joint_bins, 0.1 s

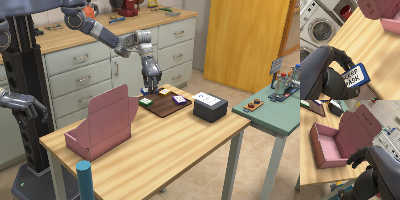R joints 82 45 -56 104 84 -87 -42, 437 -302 164, 18 19 -97, 67 70 26, 57, tips 15 10 124, 24 83 125, 6 82 125, -10 40 66, -21 39 60. L joints 48 56 -61 91 55 -78 -2, 557 208 130, -1 0 -100, -88 47 1, 40, tips 14 -18 124, 24 -73 125, 6 -73 125, -9 -40 58, -21 -40 53. Torso joints 558. Base. Camera 1305 -756 741, -53 70 -48, 79 61 1

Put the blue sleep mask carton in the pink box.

128 128 128 128 128 128 128 151 128 128 128 128 128 128 128 128 128 128 128 128 128 128 128 120 124 124 140 111 122 154 67 128 128 128 128 128 128 128 128 128 128 128 128 128 128 128 128 128 128 128
